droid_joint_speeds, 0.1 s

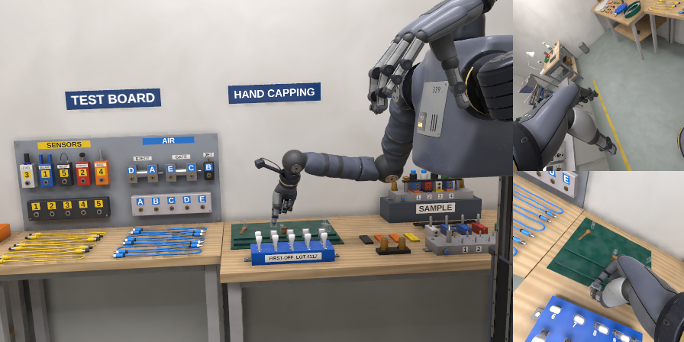R joints -5 41 2 109 12 -94 105, 431 -470 96, 25 15 -96, -2 -99 -16, 1, tips 15 36 124, 16 58 125, 7 45 63, -10 41 57, -22 41 51. L joints 68 122 -30 139 112 -74 29, 292 365 485, 0 0 -100, -100 0 0, 96, tips 15 12 123, 21 -106 124, 4 -106 125, -13 -107 122, -28 -104 102. Torso joints 807. Base. Camera 539 986 505, -4 -99 -17, -100 4 -4

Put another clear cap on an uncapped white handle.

[0.19, -0.19, -0.20, 0.37, -0.01, -0.46, 0.16, 1.00, 0.000, 0.000, 0.000, 0.000, 0.000, 0.000, 0.000, 0.000, 0.000, 0.001, 0.015, -0.014, 0.000, 0.000, 0.000, -0.01, -0.01, 0.02, -0.01, 0.01, -0.01, 0.00, 0.00, 0.000, 0.000, 0.000, 0.000, 0.000, 0.000, 0.000, 0.000, 0.000, 0.000, 0.000, 0.000, 0.000, 0.000, 0.000, -0.004, 0.000, 0.000, 0.00]
